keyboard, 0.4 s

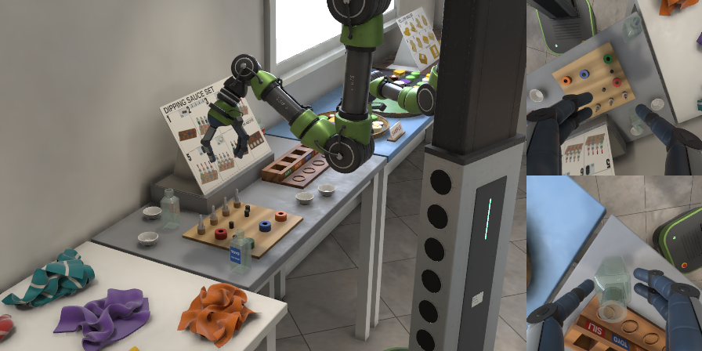R 346 885 2348, 0 100 0, 22 0 -97, 54, tips 0 -36 145, 12 35 146, -12 35 146. L -112 695 1733, 0 100 0, -88 0 -48, 59, tips 0 38 145, 12 -38 146, -12 -38 146. Base. Camera 968, -1 40 92, 100 1 0

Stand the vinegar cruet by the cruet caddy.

R> x15 thumb 0 5 0 index 0 -4 0 middle 0 -4 0
